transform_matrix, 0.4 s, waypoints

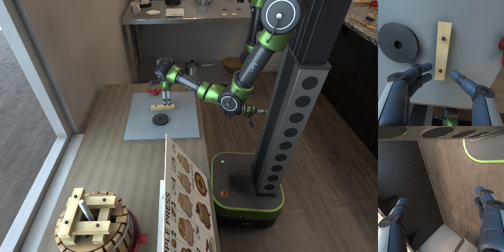R -73 -236 588, -75 -13 -64, 65 -7 -75, 126, tips 0 -75 146, 12 74 147, -12 74 147. L 508 -45 848, 0 0 -100, 17 -99 0, 34, tips 0 26 145, 12 -25 146, -12 -25 147. Base. Camera 310 998 1604, 6 -74 -67, -100 -7 0
right matrix: -0.057 0.654 -0.754 -0.073 0.989 -0.068 -0.133 -0.236 -0.139 -0.753 -0.643 0.588; gripper: 0.126; thumb: 0.000 -0.075 0.146; index: 0.012 0.074 0.147; middle: -0.012 0.074 0.147
left matrix: 0.985 0.171 -0.002 0.508 0.171 -0.985 0.004 -0.045 -0.001 -0.005 -1.000 0.848; gripper: 0.034; thumb: 0.000 0.026 0.145; index: 0.012 -0.025 0.146; middle: -0.012 -0.025 0.147
base: 0.000 0.000 0.000

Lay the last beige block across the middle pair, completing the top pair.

right matrix: -0.057 0.654 -0.754 -0.073 0.989 -0.068 -0.134 -0.236 -0.139 -0.753 -0.643 0.588
left matrix: 0.985 0.171 0.000 0.510 0.171 -0.985 -0.003 -0.044 -0.001 0.003 -1.000 0.811; gripper: 0.037; thumb: 0.000 0.027 0.145; index: 0.012 -0.026 0.146; middle: -0.012 -0.027 0.147
